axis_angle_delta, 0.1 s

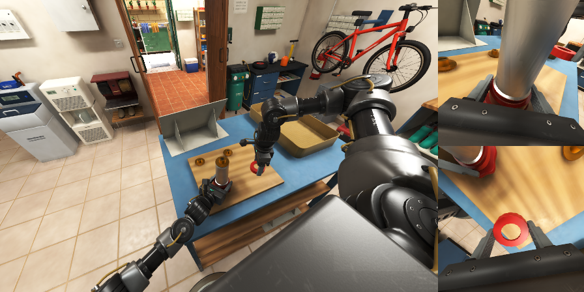R 417 -422 952, 1 0 -100, 85 -53 0, 67. L 472 -265 888, 49 -84 -25, -86 -50 0, 73. Base. Camera 122 -42 1506, 63 -36 -69, -50 -87 0

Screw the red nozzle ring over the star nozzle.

right position: 1.1 3.5 4.6; rotation: -0.01 0.04 1.00 16.5; gripper: 5.7
left position: 0.0 0.0 0.0; rotation: -0.07 0.79 -0.60 0.1; gripper: 6.3
base: 0.0 0.0 0.0
